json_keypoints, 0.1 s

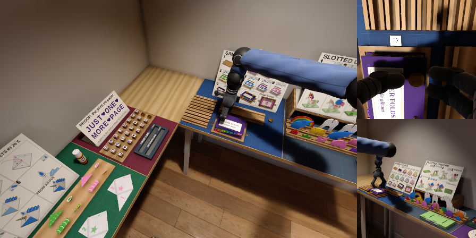R 843 -209 839, 0 0 -100, 93 -37 0, 34, tips 0 -29 159, 15 28 160, -15 27 160. Base. Camera 137 1 1588, 65 6 -75, 9 -100 0
{"arm": {"points": [843.5, -208.9, 958.9, 818.0, -199.3, 838.9, 868.6, -219.2, 838.8], "thumb": [0.0, -29.3, 158.6], "index": [15.2, 27.7, 159.8], "middle": [-15.2, 27.3, 160.2]}, "base": [0.0, 0.0, 0.000]}

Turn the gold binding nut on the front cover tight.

{"arm": {"points": [843.2, -209.6, 961.1, 815.8, -210.9, 841.2, 869.9, -208.7, 841.1], "index": [15.2, 27.8, 159.7], "middle": [-15.2, 27.4, 160.1]}}
